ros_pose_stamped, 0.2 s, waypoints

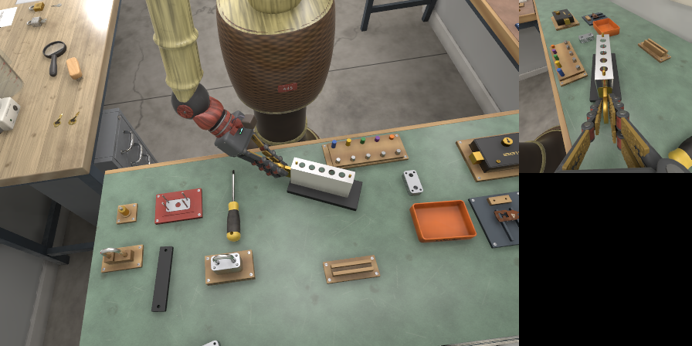R 496 -81 51, 32 62 -72, 88 -47 0, 13. Base. Camera 902 -130 753, -50 0 -87, 15 98 -9
pose: {position: {x: 0.4956, y: -0.0815, z: 0.0505}, orientation: {x: -0.794, y: -0.478, z: -0.321, w: 0.194}}
gripper: {position: 0.0135}
base: {forward: 0.0000, left: 0.0000, turn_left: 0.000}

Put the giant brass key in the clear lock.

pose: {position: {x: 0.4961, y: -0.0819, z: 0.0506}, orientation: {x: -0.793, y: -0.478, z: -0.323, w: 0.195}}
gripper: {position: 0.0197}
base: {forward: -0.0001, left: 0.0000, turn_left: 0.000}
